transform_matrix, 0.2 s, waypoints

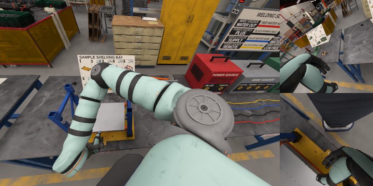R 337 -93 856, 57 -73 -38, -28 26 -92, 24, tips 12 21 105, 18 58 105, 3 57 105. L 439 407 1121, 0 -12 -99, -100 3 0, 34, tips 13 -16 104, 18 -62 105, 3 -63 105. Base. Head -49 45. Camera 94 -60 1402, 40 -54 -74, -75 -65 7
right matrix: -0.769 -0.280 0.575 0.337 -0.637 0.258 -0.727 -0.093 0.055 -0.925 -0.377 0.856; gripper: 0.024; thumb: 0.012 0.021 0.105; index: 0.018 0.058 0.105; middle: 0.003 0.057 0.105
left matrix: -0.033 -0.999 -0.001 0.439 -0.993 0.033 -0.115 0.407 0.115 -0.003 -0.993 1.121; gripper: 0.034; thumb: 0.013 -0.016 0.104; index: 0.018 -0.062 0.105; middle: 0.003 -0.063 0.105
base: 0.000 0.000 0.000
head: -0.860 0.777

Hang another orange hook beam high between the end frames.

right matrix: -0.769 -0.281 0.575 0.323 -0.637 0.258 -0.726 -0.079 0.055 -0.924 -0.377 0.876; thumb: 0.012 0.020 0.104
left matrix: -0.033 -0.999 -0.001 0.439 -0.993 0.033 -0.114 0.408 0.114 -0.003 -0.993 1.121; gripper: 0.033; thumb: 0.013 -0.017 0.104; middle: 0.003 -0.062 0.105
